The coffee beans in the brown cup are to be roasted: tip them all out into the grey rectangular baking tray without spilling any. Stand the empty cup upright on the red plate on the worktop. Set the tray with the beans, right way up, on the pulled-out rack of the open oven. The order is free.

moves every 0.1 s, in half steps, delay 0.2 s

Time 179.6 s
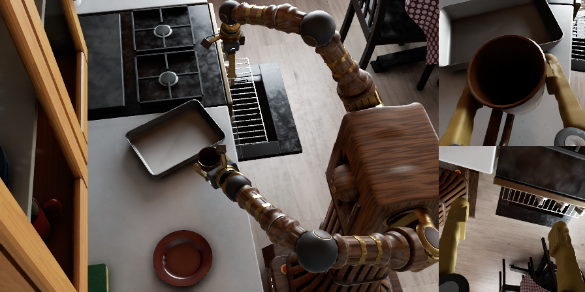C556 R508821548500600500486501599100e570740507 L493832464464555576585485551071e560774365

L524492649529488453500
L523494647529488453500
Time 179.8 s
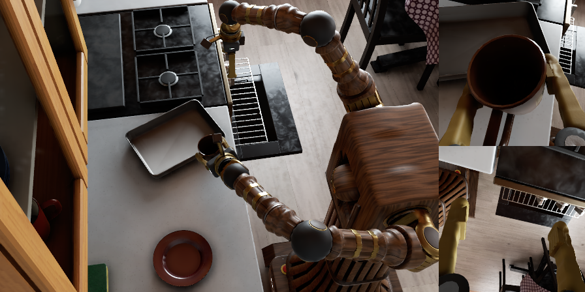C556 R508821548500600500486500599100e571740507 L494831474468554578581472552071e558775372

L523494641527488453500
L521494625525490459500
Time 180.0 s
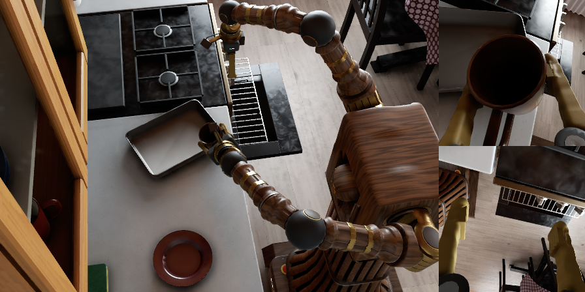C556 R508821548500600500486500599100e571740507 L495831486473551581574457552071e556779380

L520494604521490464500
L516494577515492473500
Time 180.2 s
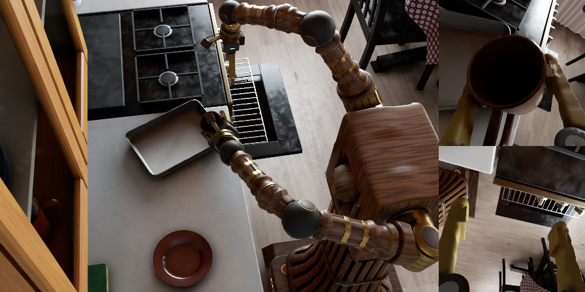C556 R508821548500600500486500599100e571740507 L496831497477549584566444550071e554783389

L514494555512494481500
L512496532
